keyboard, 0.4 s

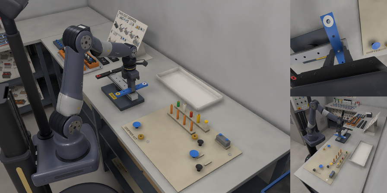R -101 840 1234, 0 100 0, 54 0 -84, 29. Camera 972, -2 59 81, 100 3 0

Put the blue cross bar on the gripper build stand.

> f10 x29
